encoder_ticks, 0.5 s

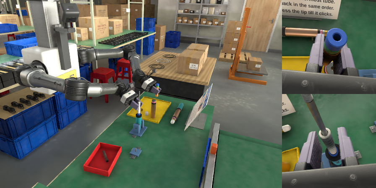R joints 92 10 -109 95 26 -88 -71, 626 6 923, 89 -17 -42, -19 -98 0, 29. L joints 95 44 -109 103 20 -48 -91, 678 207 947, 90 -11 -42, -13 -99 0, 18. Torso joints 237. Base. Camera 1030 -935 1496, -34 83 -44, 92 40 3
3094,2160,812,3133,2340,1051,1244,29,3129,2551,807,3215,2272,1503,1015,18,237,0,0,2048

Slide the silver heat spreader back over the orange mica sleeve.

3127,2157,851,3269,2381,920,1270,69,3129,2550,807,3213,2272,1504,1014,15,237,0,0,2048
